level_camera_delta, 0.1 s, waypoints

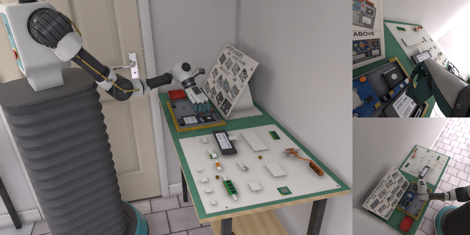R 75 593 1161, 0 100 0, 60 0 -80, 1, tips 17 34 106, 19 57 108, 6 43 68, -10 41 61, -21 40 55. Base. Camera 642, -3 46 89, 100 7 0

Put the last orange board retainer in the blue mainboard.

R498498498499499500499t500502499i500498499m500500500r500500500l500500500 B514506517
